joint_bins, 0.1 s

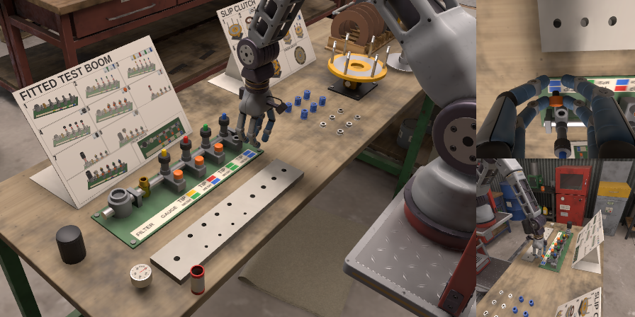R joints 10 46 108 -3 27 -97, 746 -98 873, -3 -2 -100, 1 100 -2, 15, tips 18 -16 147, 18 16 146, -18 17 147, -18 -17 146. Torso joints 504. Base. Camera 162 734 1576, 48 -63 -61, -78 -63 3

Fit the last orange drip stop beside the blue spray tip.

129 125 137 133 109 123 31 128 128 128 128 128 128 128 128 128 128 128 128 128 128 128 128
